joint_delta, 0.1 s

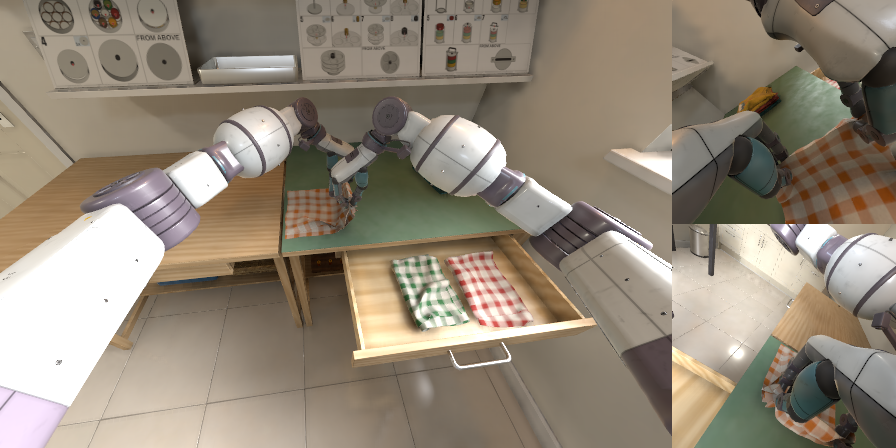R joints 92 40 -54 94 91 -83 -42, 739 -130 889, -1 -8 -100, 3 100 -8, 0, tips 22 49 152, 29 69 154, 6 69 154. L joints 108 9 -74 52 103 -66 -54, 890 -136 863, 1 -6 -100, -2 100 -6, 0, tips 23 -51 151, 30 -72 154, 6 -71 153. Torso joints 372. Base. Head -9 46. Camera 235 -12 1323, 69 -10 -72, -15 -99 0

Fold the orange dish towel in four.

R518482486501480484525500t501512496i500492497m500497499 L491526518524508508499499t500491497i500508497m500503499 B500500500 E499500
